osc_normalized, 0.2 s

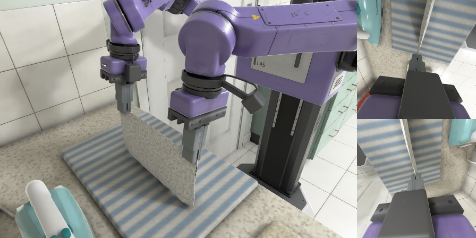R 650 -124 165, 18 0 -98, 98 0 18, 2. L 651 114 164, 18 0 -98, -98 -1 -18, 2. Camera 886 349 459, -55 -63 -55, -74 67 -3

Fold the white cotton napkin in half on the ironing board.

[-0.180, 0.003, -0.122, 0.001, -0.047, -0.002, 1.00, -0.180, -0.002, -0.114, -0.007, -0.046, 0.000, 0.89]
